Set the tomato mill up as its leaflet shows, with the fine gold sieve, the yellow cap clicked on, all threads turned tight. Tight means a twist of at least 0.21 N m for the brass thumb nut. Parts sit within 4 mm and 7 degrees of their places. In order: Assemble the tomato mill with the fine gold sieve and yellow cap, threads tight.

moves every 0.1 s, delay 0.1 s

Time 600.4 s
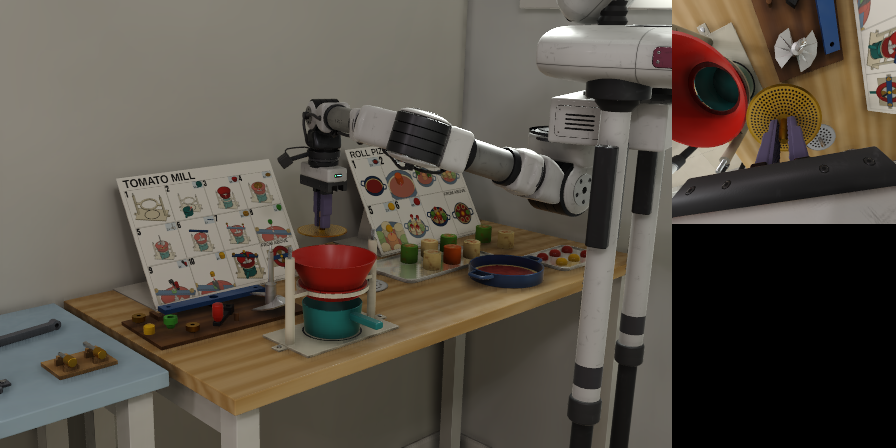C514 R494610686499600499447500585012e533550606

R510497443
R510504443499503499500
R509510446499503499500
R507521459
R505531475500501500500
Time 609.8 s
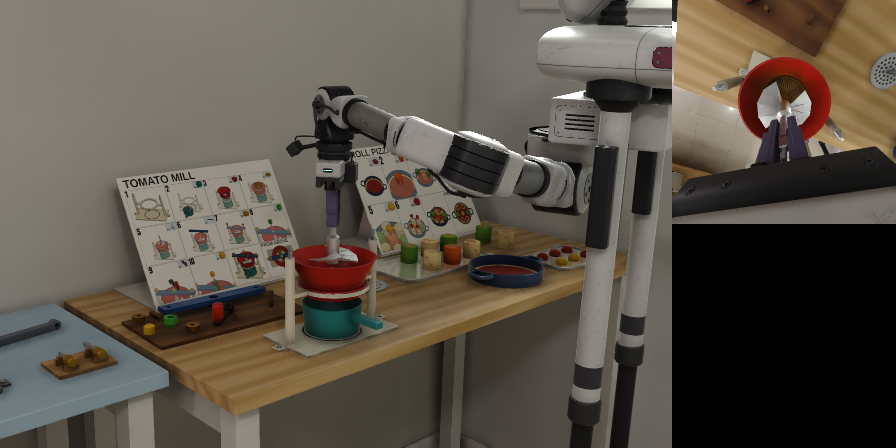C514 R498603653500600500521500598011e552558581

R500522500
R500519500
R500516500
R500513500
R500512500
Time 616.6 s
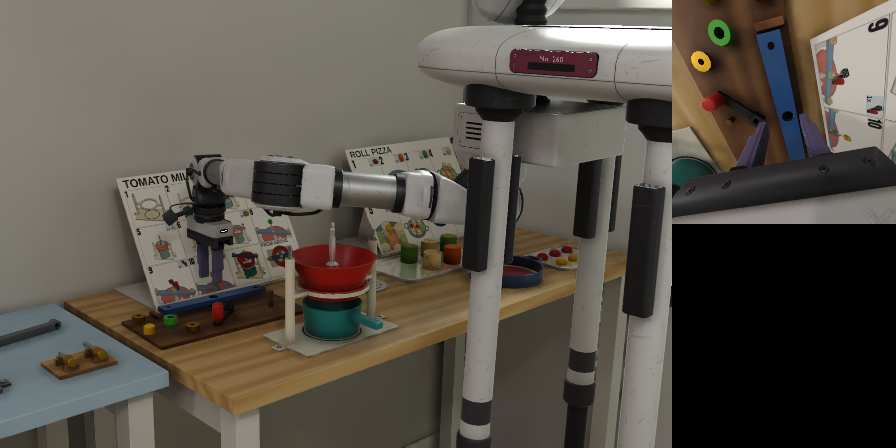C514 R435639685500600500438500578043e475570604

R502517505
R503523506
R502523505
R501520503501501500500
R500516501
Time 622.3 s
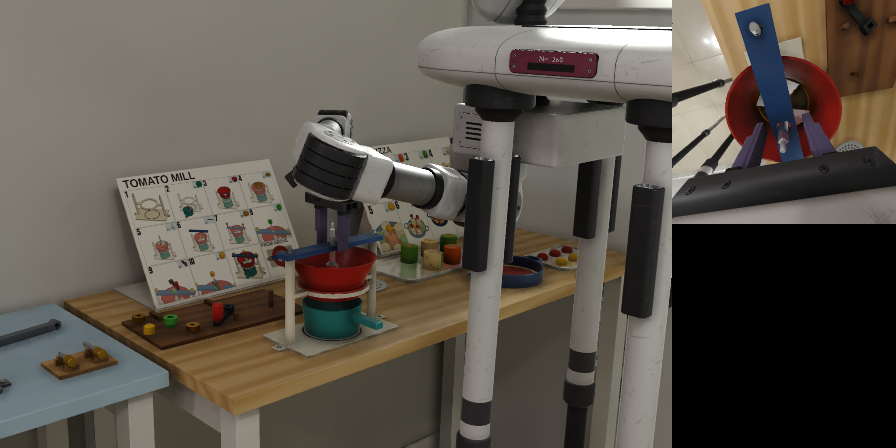C514 R499612653501600500435500576054e496555562

R499498500
R499486500
R497472500500500500492
R491459500500498500500
R483456501500496500500
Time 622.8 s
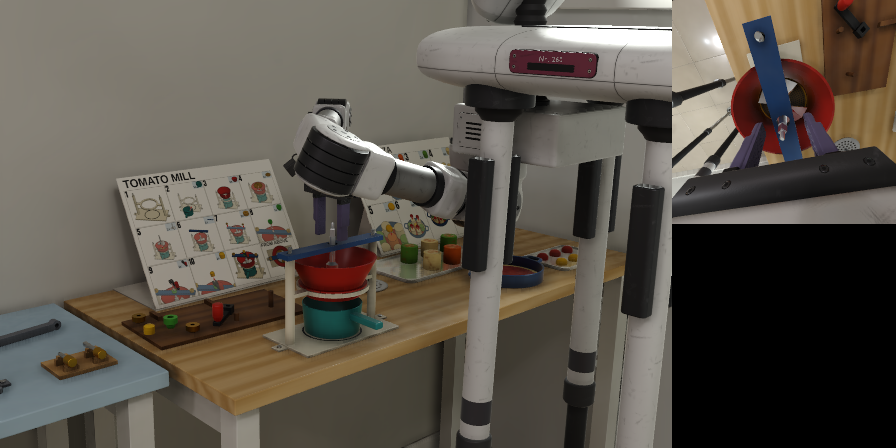C514 R498604653501600501435500576054e496553562

R469475502500494500500
R456500502500492500500
R449519502500491500500
R448524502500490500500
R449526502500490501500
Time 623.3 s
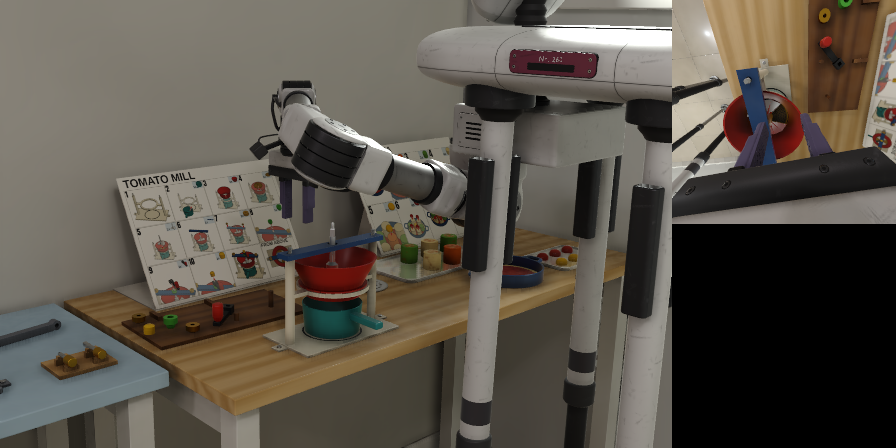C514 R477601654502600501424501566046e494552565

R449526502500490501500
R450526503500491501500
R450526503500491501500
R449527502500490501500
R449527502500490501500
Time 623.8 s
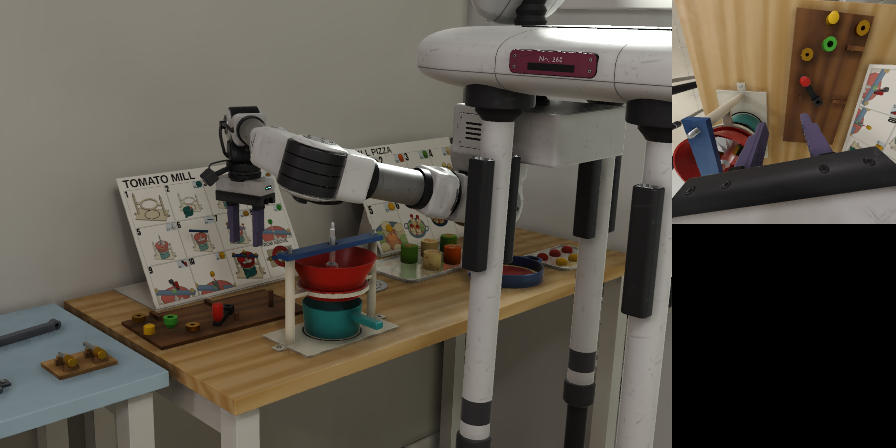C514 R454612656501600501416501554046e489557571

R449526502500491501500
R449526503500491501500
R449526503500490501500
R449527502500490501500
R450527502500490501500
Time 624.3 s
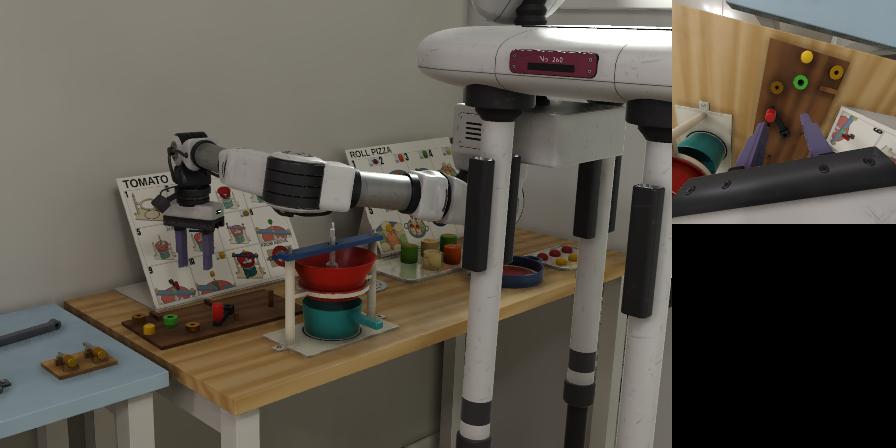C514 R426626658501600500407501537046e480566584

R450527502500491501500
R450527503500491501500
R454527503500491501500
R468527502
R484525501500497501500
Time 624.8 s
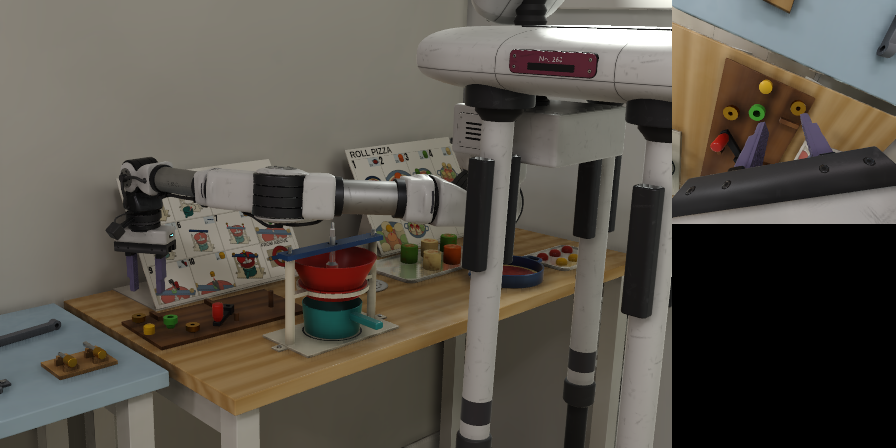C514 R405638659501600501403501523046e476574599

R495517500
hold
hold
hold
R498504503500503500500
R496509506499507500500
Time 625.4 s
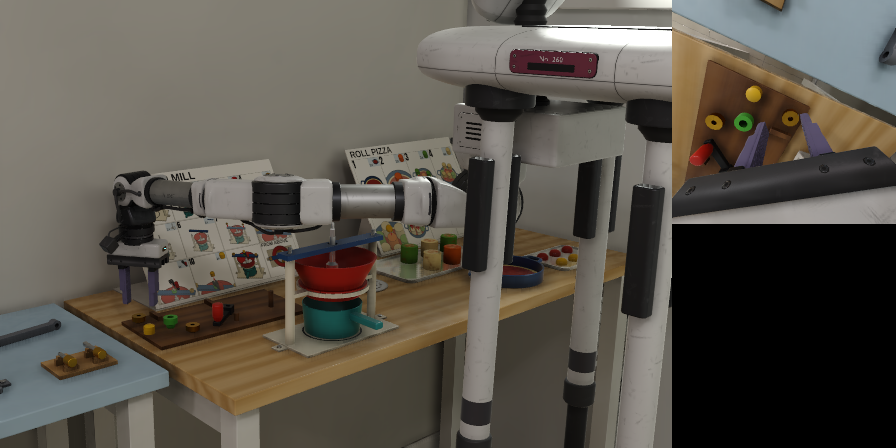C514 R403643659500600501402500522046e475578603

R495516508499508500500
R496519507500506501500
R498520503500503501500
R500517501
R500510500
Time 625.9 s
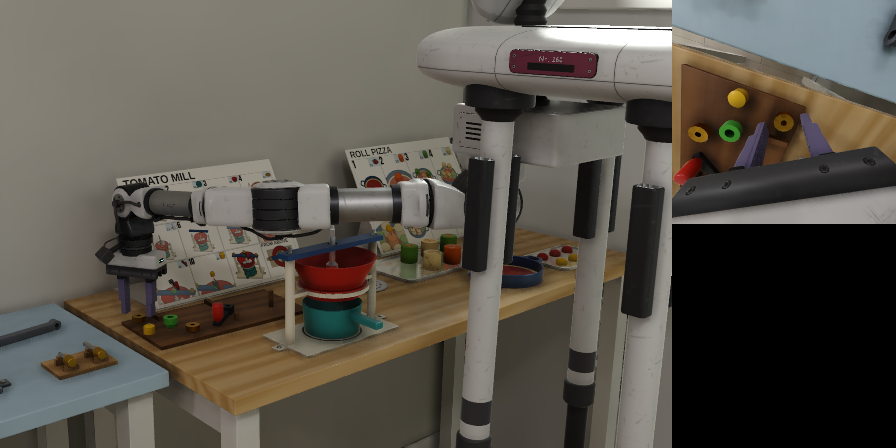C514 R401652662500600500405500532046e474582609

R500504500
hold
R500500500500500500460
R500500500500500500460
R500500500500500500460
hold
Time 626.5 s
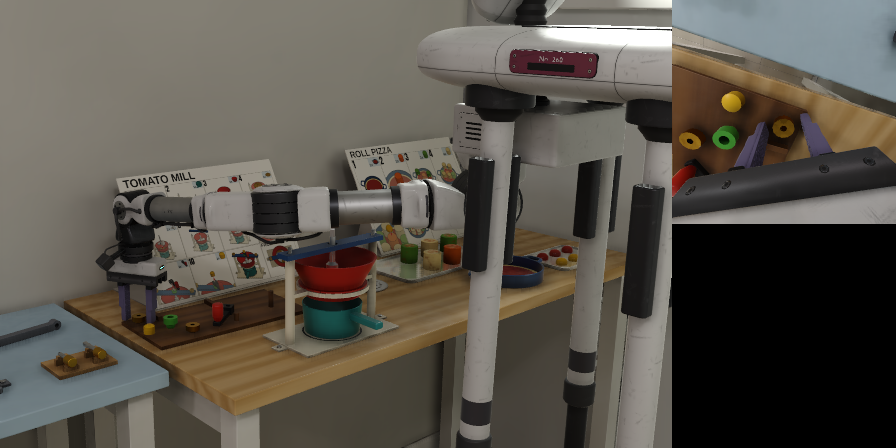C514 R401653662499600500405500532040e474583609

R500500500500500500460
hold
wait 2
R504486501500498500500
R511472501500493500500
R526464502500483500500
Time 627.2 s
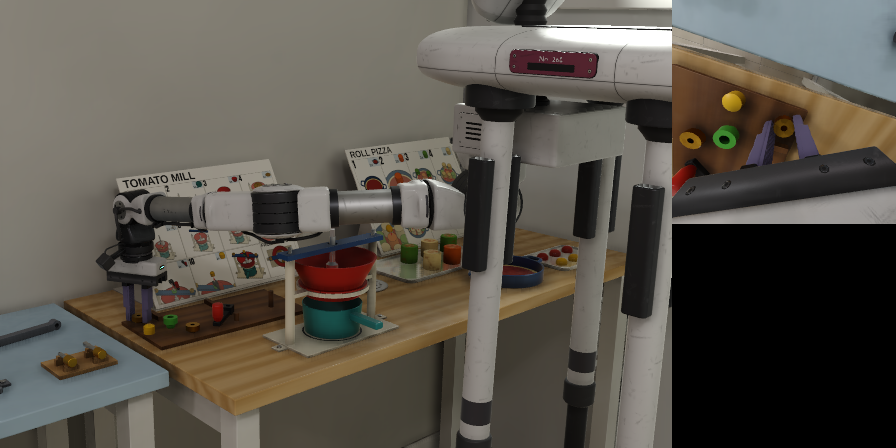C514 R402652662500600500405500531027e474582608

R542467503500474499500
R551471505500468499500
R554473506500466499500
R554474506500465499500
R555474505500465499500
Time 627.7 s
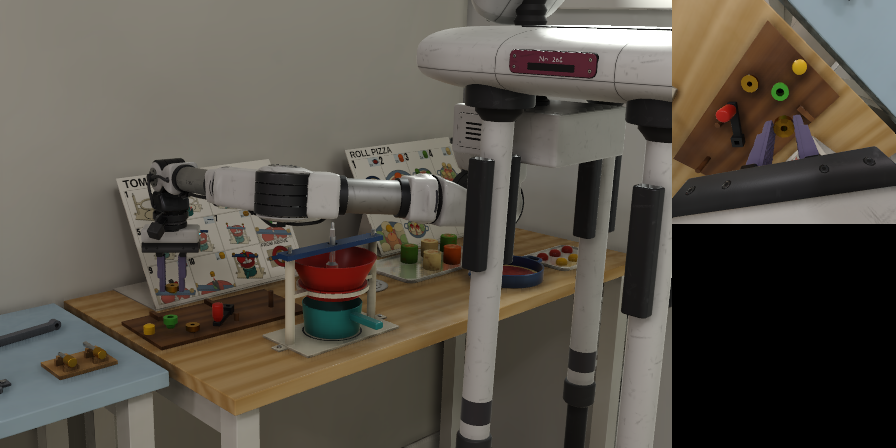C514 R421636663499600499401499488027e477571592

R554474505500465499500
R554474506500465499500
R554474506500465499500
R555474506500465499500
R555475506501465499500
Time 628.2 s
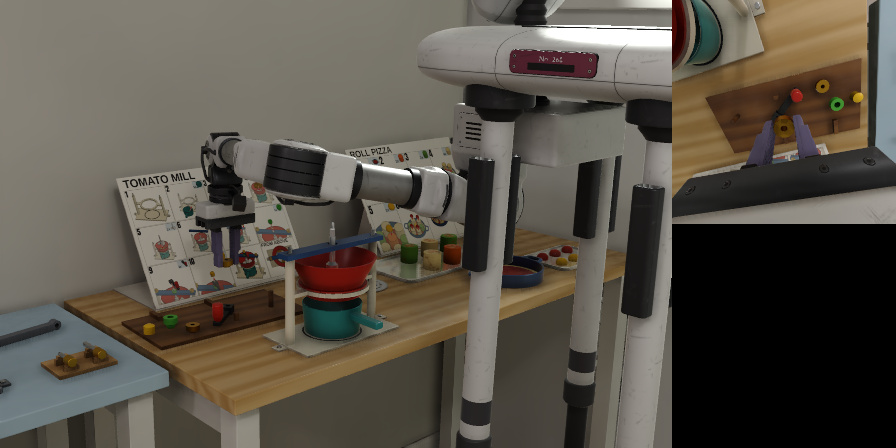C514 R448623665500600499425499434027e483559582

R554475506501465499500
R555476506500465499500e508485493
R555477506500464499500e506490496
R556480506500464499500e502498498
R557482506500463500500e502494501
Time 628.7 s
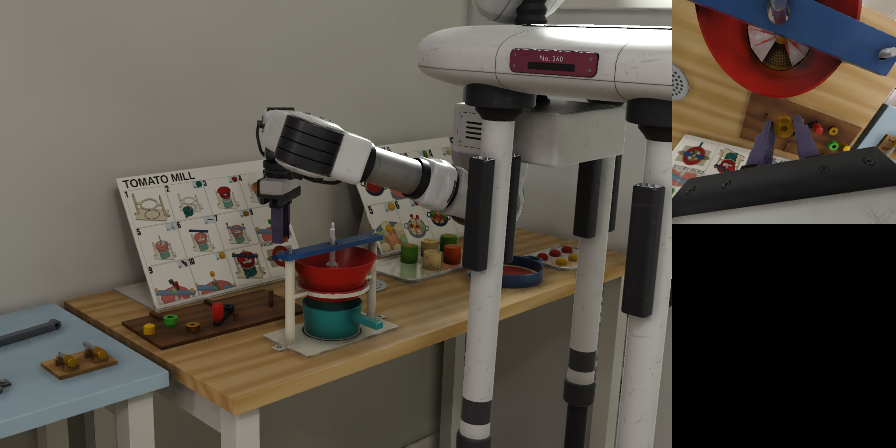C514 R476611668501600500476500403027e488549577

R558484507500463500500e498497505
R558486507500462499500e496498509
R558488507501463499500e495497513
R556489506501464499500e496493516
R547492505500470499500e495493517
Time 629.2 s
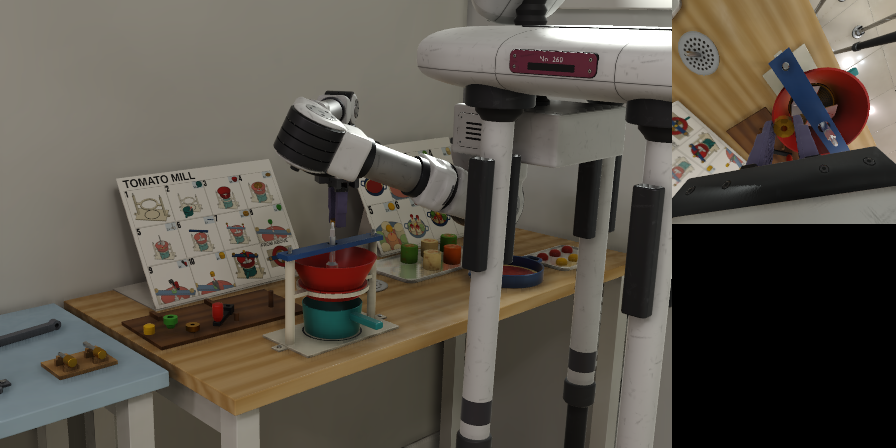C514 R504604670500600500539500408027e488547580

R536496504500477499500e497493515
R520498503500487499500
R507499502
hold
hold
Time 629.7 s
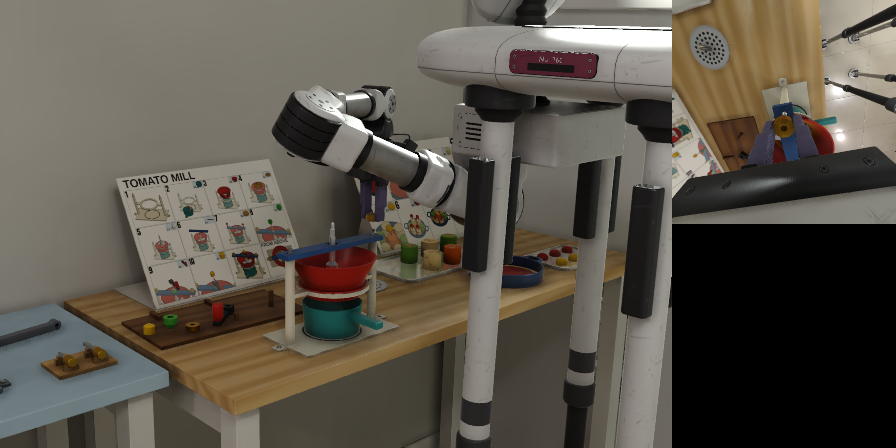C514 R520601671501600500567500426027e487543586

hold
hold
hold
R500499501
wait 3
R498504498
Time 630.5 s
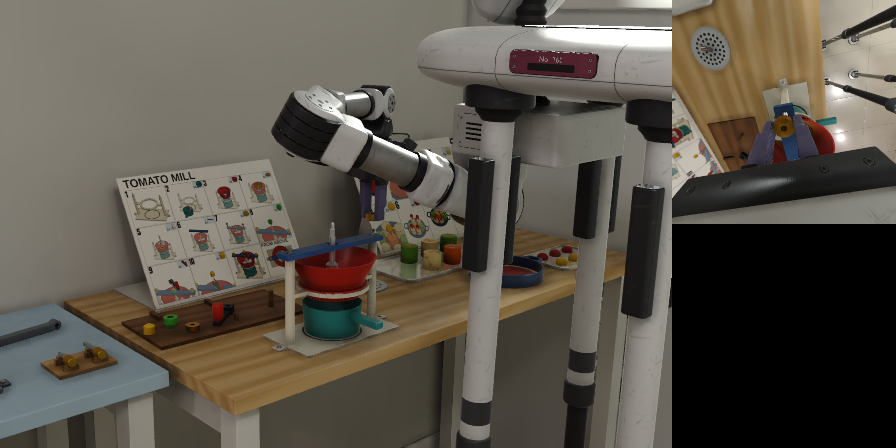C514 R519601671501600500567500426027e487543586

R497507496
R499509497
R501508500
R503506502500500501500
R502505502
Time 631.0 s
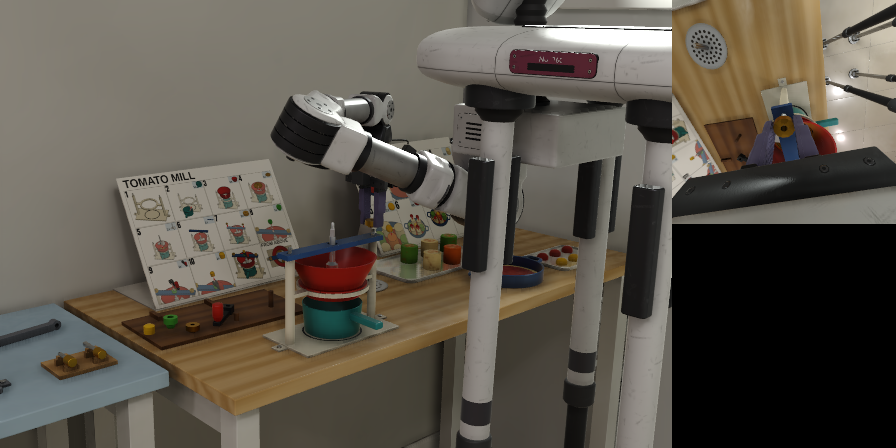C514 R519605671501600500567500426027e486544585

R502504502
R502504501
R501505500
R500507500
R499505500
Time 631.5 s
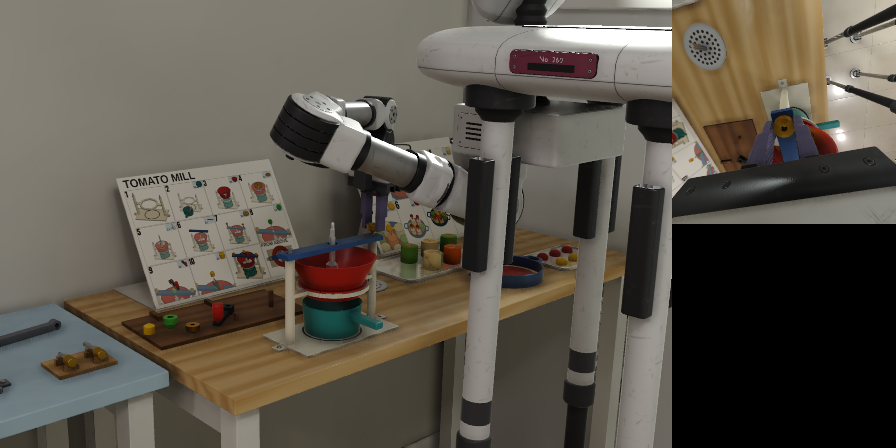C514 R520607671500600500567500426027e486544586

hold
hold
R499502501500524500500
R499502501500548500500e487528505
R499502501500561500500
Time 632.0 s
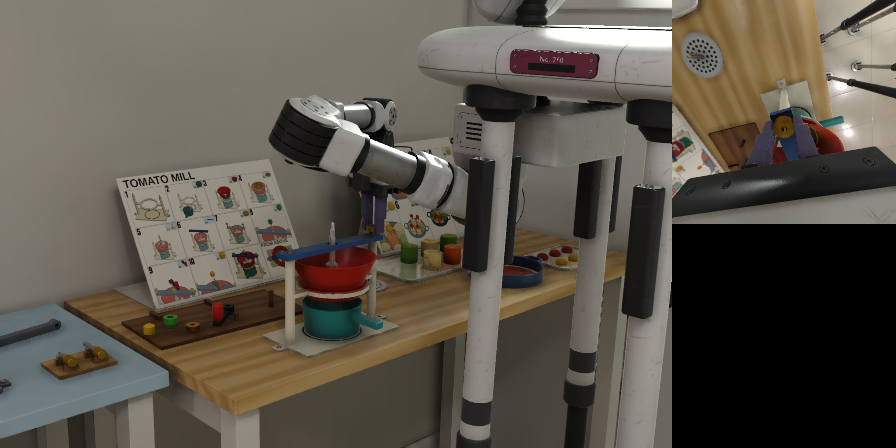C514 R520608671500600500551500414026e485546586

R499501501500562500500
R499501501500562500500e489532508
R499501501500562500500
R499501501500562500500e495516504
R499501501500563500500e497510502
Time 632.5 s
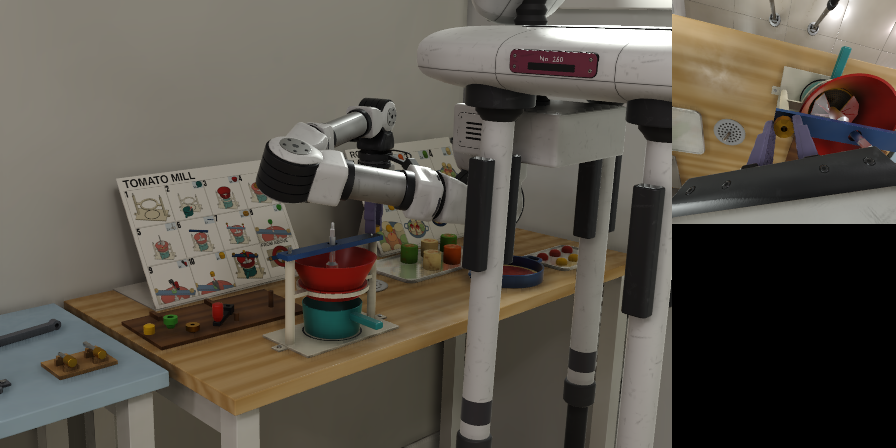C514 R520608671501600500450500413025e479562590

R499501501500563500500e500500500
R499501501500563500500e500501500
R499501501500562500500e501497500
R499501501500562500500e499504501
R499501501500563500500e500500501
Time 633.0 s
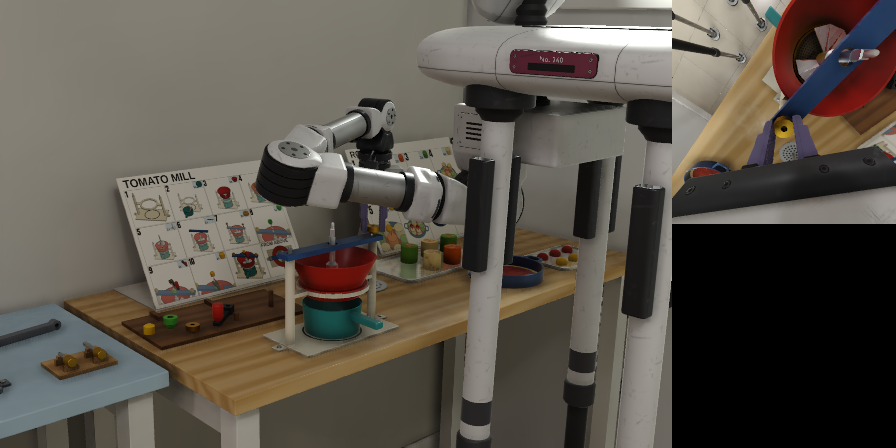C514 R520608670501600500400501502025e479563590

R499501501500563500500e501497501
R500501501500563500500e500499501
R500501501500562500500e500500501
R500501501500563500500e499503502
R500501501500563500500e501497501
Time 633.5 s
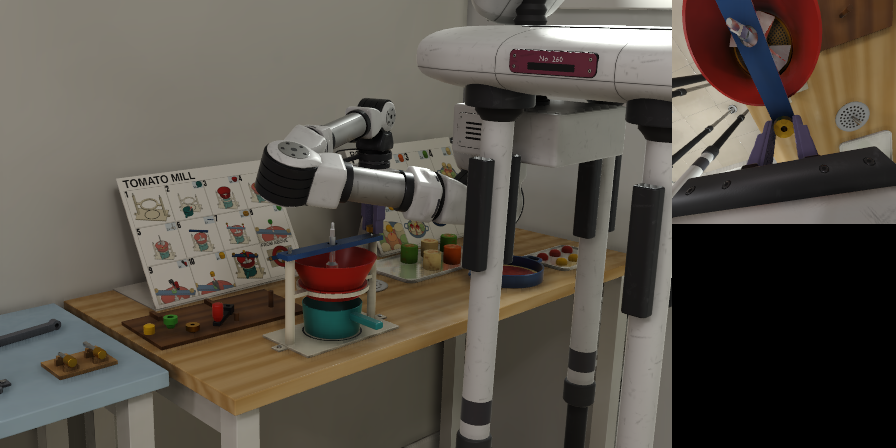C514 R520608671501600500454501589025e479563590

R500501501500563500500e499503501
R500501501500562500500e500499499
R500501501500562501500e498505501
R500501501500563501500e500498500
R500501500500563500500e500502501
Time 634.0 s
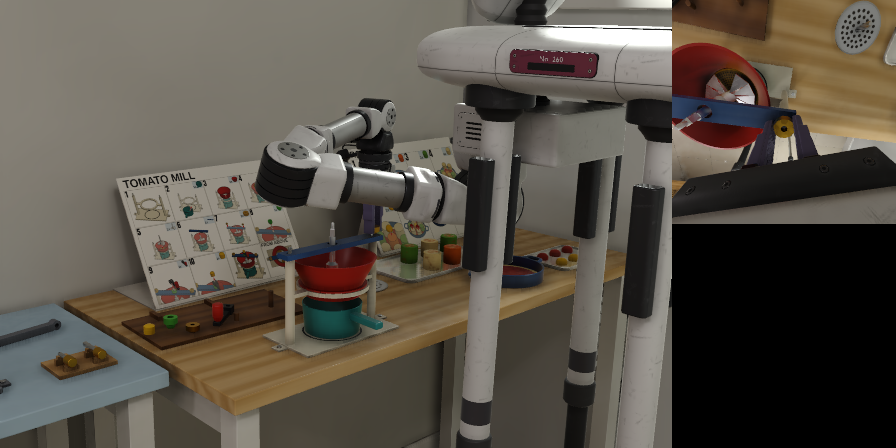C514 R520608671500600500565500576025e479564591

R500501500500563500500e502496500
R500501500500562500500
R500502500500558500511e497514505
R499502500500539500500
R499501500500517501500
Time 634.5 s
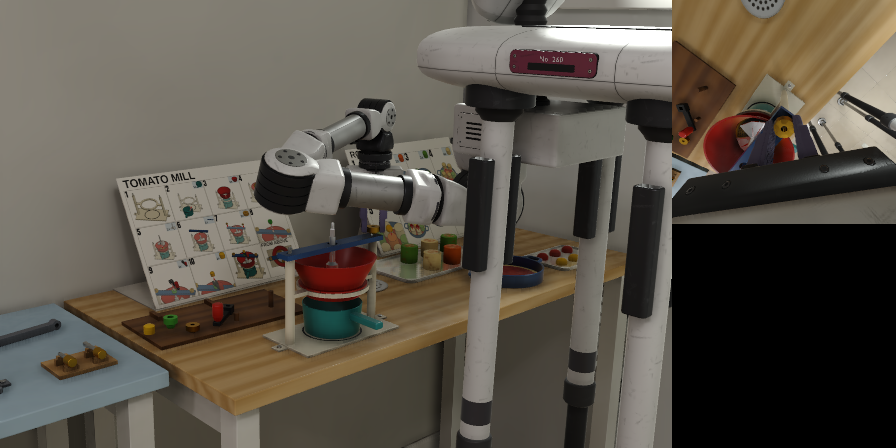C514 R520608671501600500600499494025e478566591

hold
hold
R500501500
hold
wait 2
R500500500500476500500
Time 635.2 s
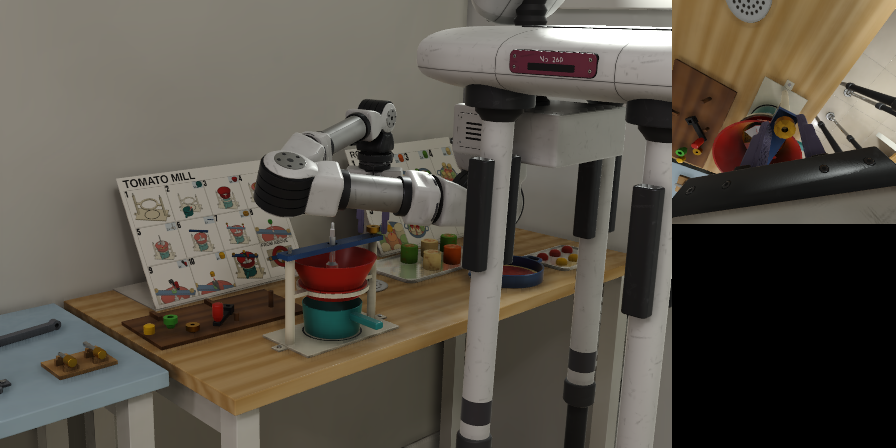C514 R520608671500600500599500488036e478568592

R500499500500451500500
R500499500500437500500
R501499500500436499500
R500500500501436499500e511470490
R500500500501436500500
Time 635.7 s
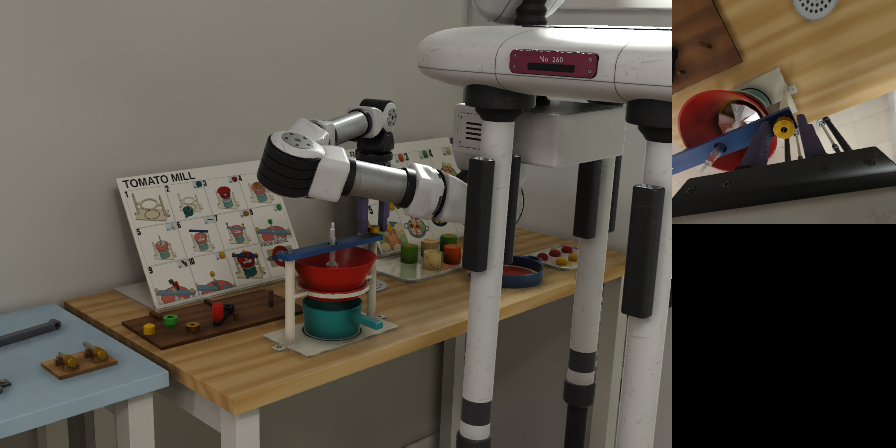C514 R520608671500600500581500559036e480558589

R500500500500436500500e510474495
R501500500500436500500e506485498
R500500500500436500500e501498499
R500500500501436500500e500501499
R500499500501436500500e500501499
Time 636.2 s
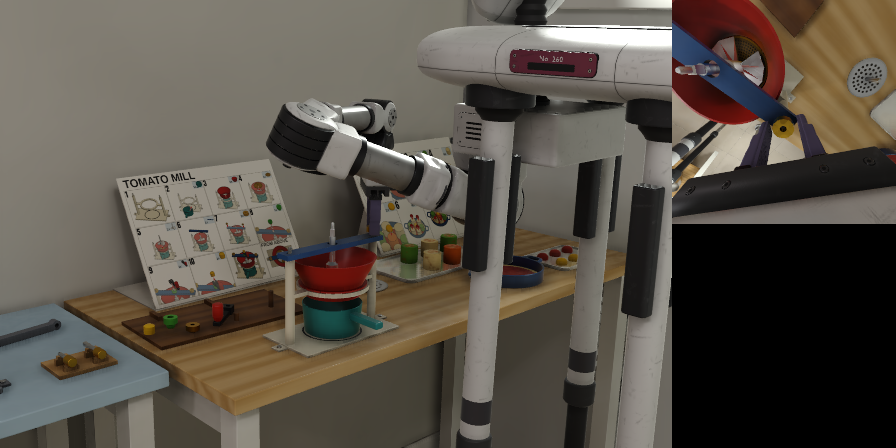C514 R520608671500600499472501596036e484548587

R500499500501436500500e500501499
R500500500500436500500e500500499
R500500500500436500500e499502500
R500500500500436500500e499501500
R500500500501436500500e501498499
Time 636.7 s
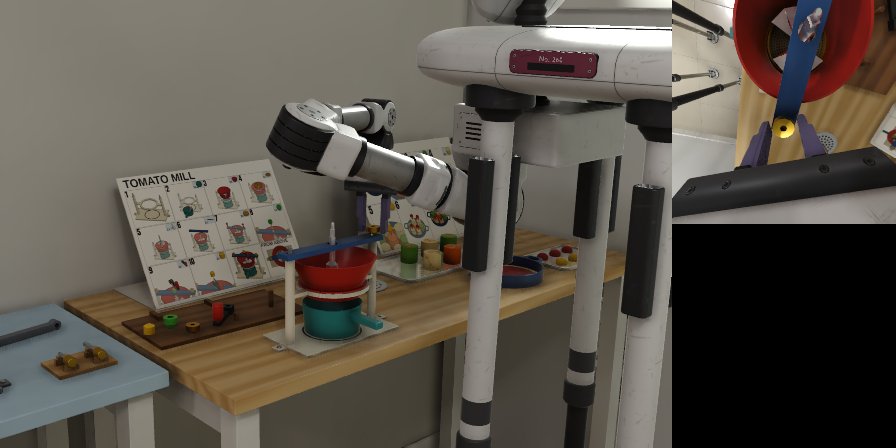C514 R520608671500600499404501529036e484548587

R500500500501436500500e501499499
R500500500500436500500e501498499
R500499500500436500500e500501500
R500499500500436500500e500500500
R500500500501436500500e501499499
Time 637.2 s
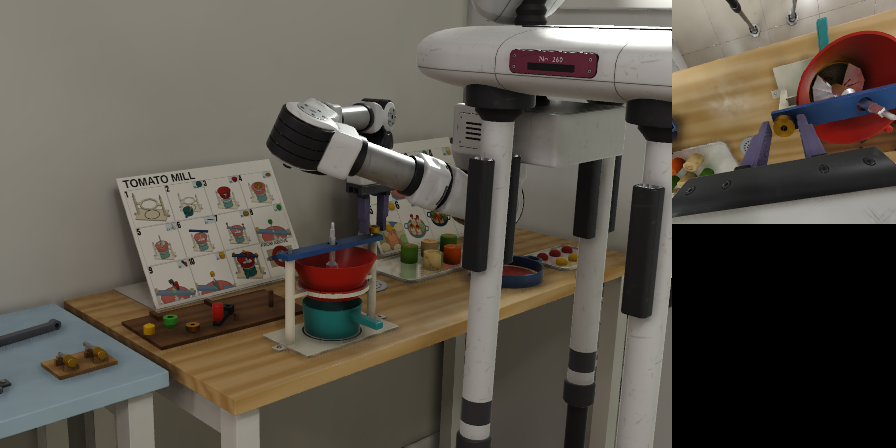C514 R520608671501600500431500427036e485547587

R500500500500436500500e499501500
R500500500500436500500e500500501
R500500500500440500464e500499501
R500500500500460500500
hold
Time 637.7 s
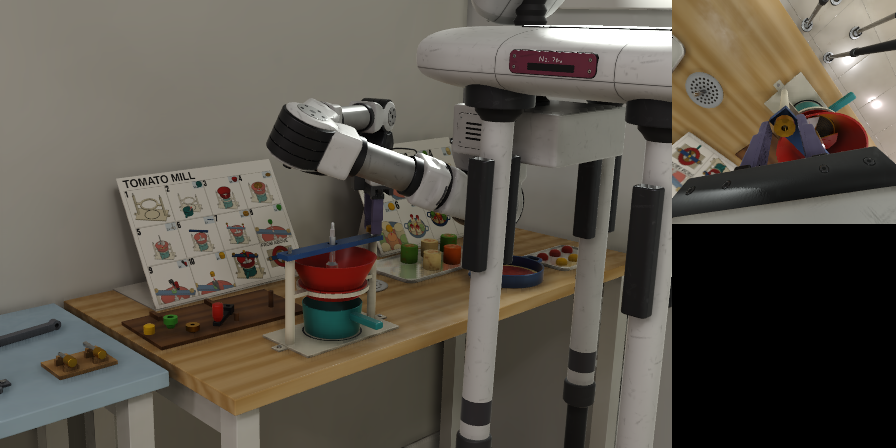C514 R520608671500600500533500406036e485547587

R500500500500497500500
hold
hold
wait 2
R499500501500525500500e493516503
R499500501500549500500
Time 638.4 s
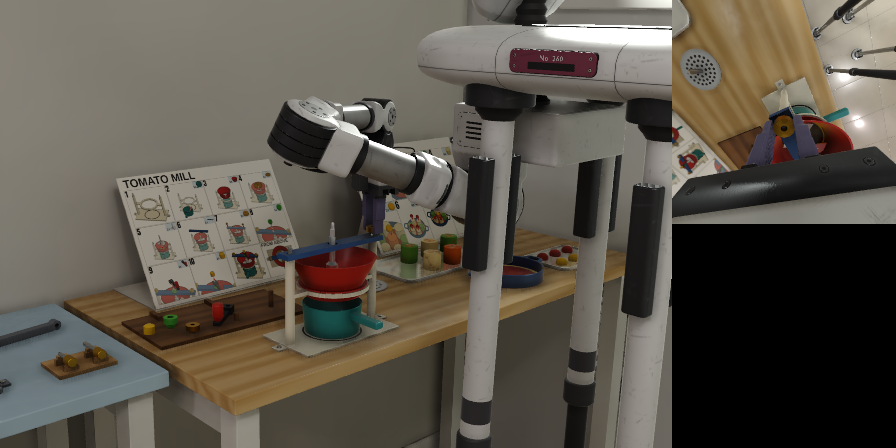C514 R520608671501600500547500412027e485546587

R499500501500563500500
R499500501500564500500
R499500501500565500500e489533509
R499500501500565500500e494518505
R499500501500564500500e497509503
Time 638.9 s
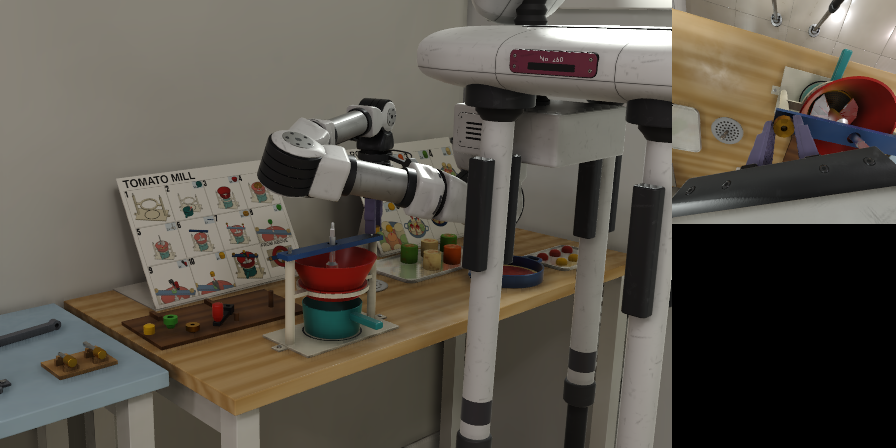C514 R520608671501600499453500412026e480561590

R499500501501564500500e501499499
R499500501500564500500e498506501
R499500501500565500500e500499500
R499500501500565500500e500499500
R499500501501565500500e501499499
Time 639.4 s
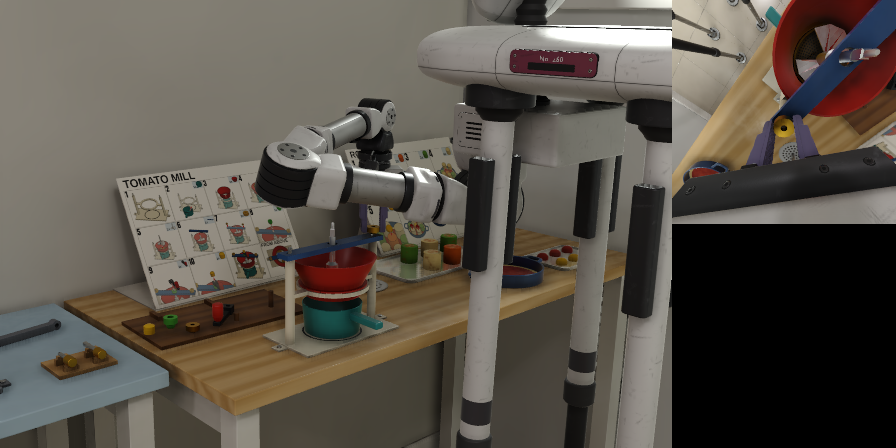C514 R520608671501600499400501503026e479563591

R499500501500564500500e500498498
R499500501500564500500e500500502
R499500501500564501500e500498500
R499500501500565500500e498505500
R499500501500565500500e500499500
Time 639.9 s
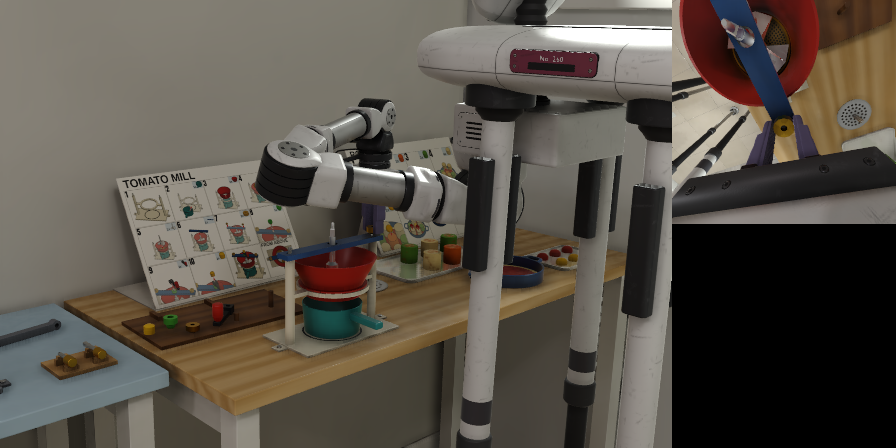C514 R520608671501600499458501591026e479563591

R499500501500565500500e500500500
R500500501500564501500e500497500
R500500500500564500500e501497499
R500500500500564500500e500500500
R500500500500564500500e500501500
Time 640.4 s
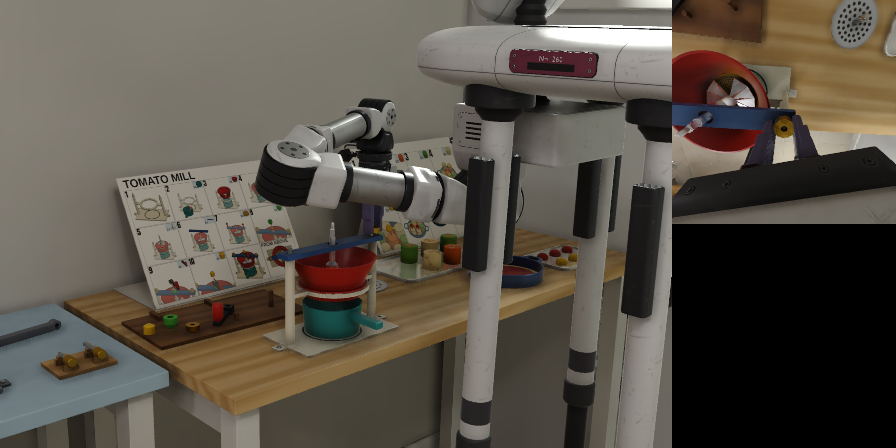C514 R520608671501600500571500571025e479563590

R500500500500565500500e499505502
R500500500500560500511
R500500500500540500500
hold
hold
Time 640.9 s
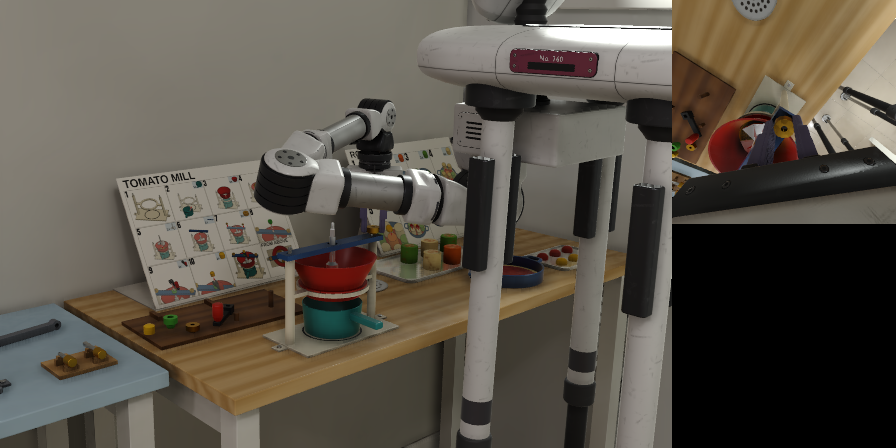C514 R520608671501600500600499490029e478567592

hold
hold
R500500500500476500500
R500500500500451500500e507474492
R500500500500437500500
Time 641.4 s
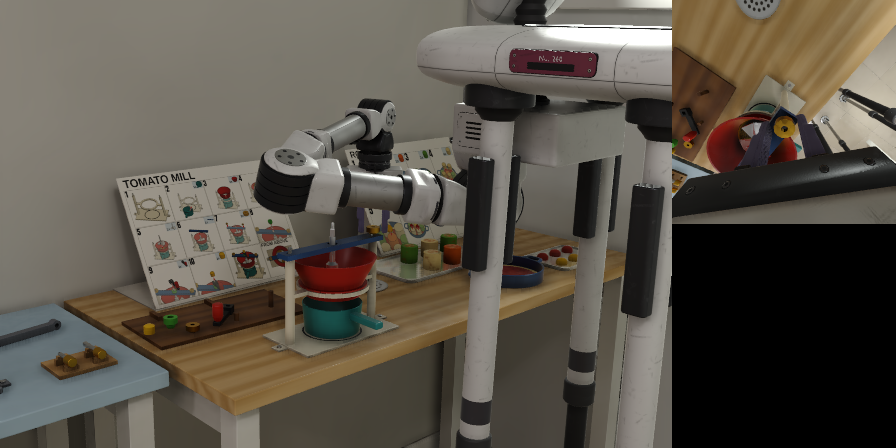C514 R520608671501600500600499508036e478566592

R500500500500436500500
R500500500500436500500
R500500500500436500500e513466493
R500500500501435500500e509479495
R500499500501435500500e504492497
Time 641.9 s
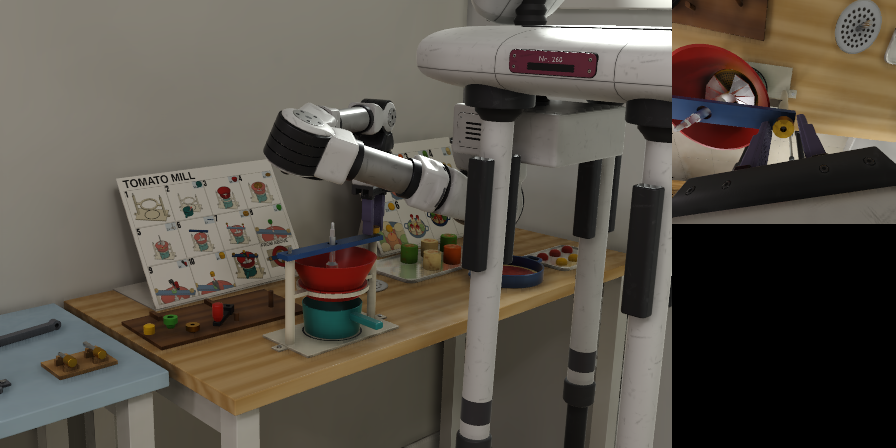C514 R520608671500600499537501593036e483550588

R500500500501436500500e500502499
R500500500500436500500e500500501
R500500500500436500500e500499499
R500500500501436500500e500502501
R500500500501436500500e500502499
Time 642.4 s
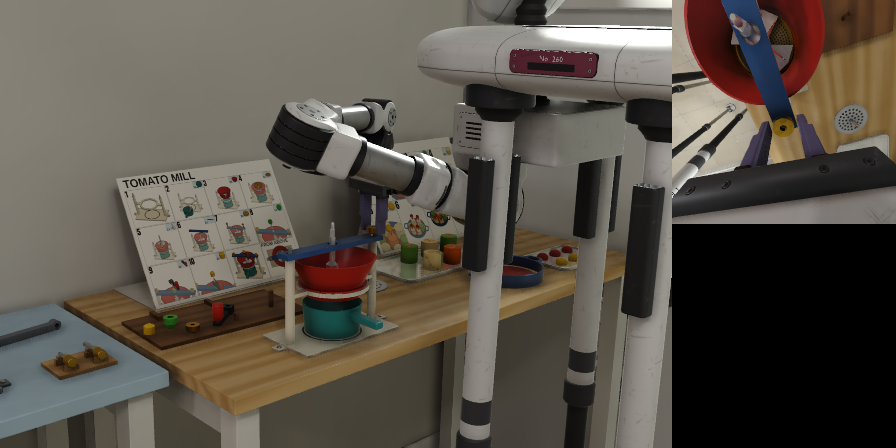C514 R520608671500600500425500567036e484548587

R500500500501436500500e501499499
R500500500500435500500e500499500
R500500500500435500500e500499500
R500500500500436500500e500500500
R500500500501436500500e500501498
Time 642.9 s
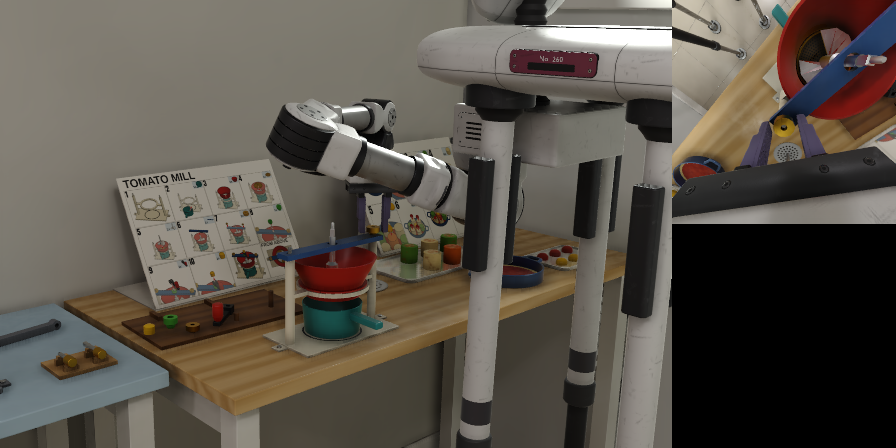C514 R520608671500600500407500462036e484548587

R500500500501436500500e501499499
R500500500500436500500e499501500
R500500500500436500500e500500501
R500500500500440500464e500500500
R500500500500460500500
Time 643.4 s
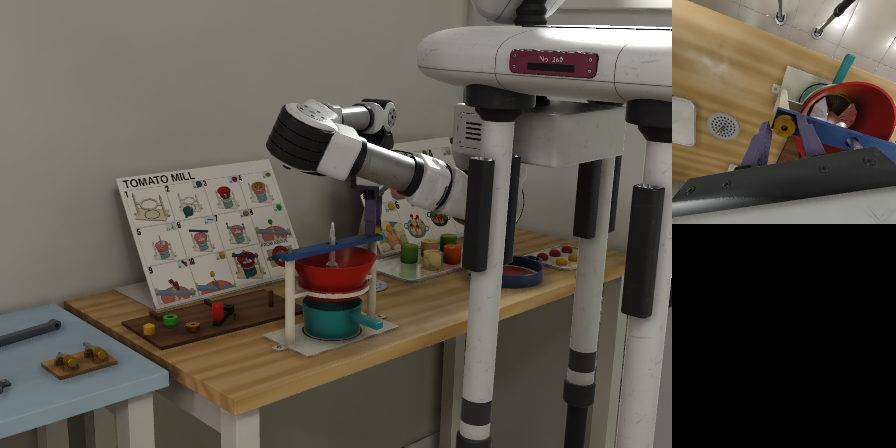C514 R520608671500600500481500402036e484548587

R500500500500483500500
hold
hold
hold
hold
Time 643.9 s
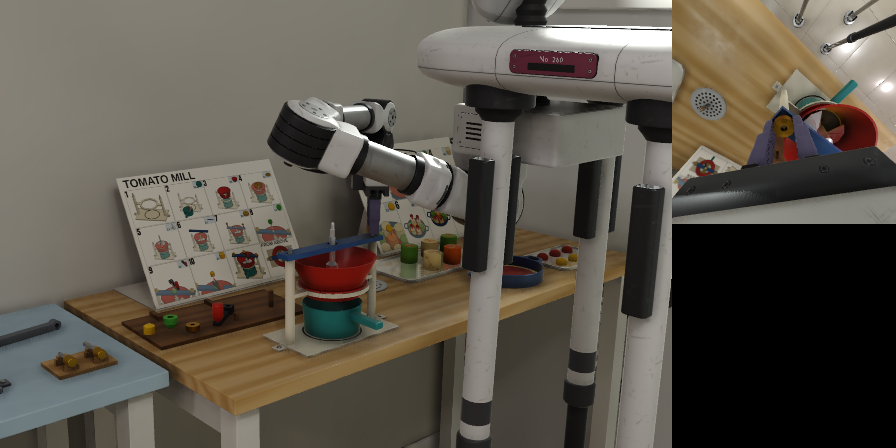C514 R520608671500600500506500400025e485547587

hold
R500500501500525500500
R500500501500549500500e488527505
R500500501500563500500
R500500501500565500500
R499500501500565500500
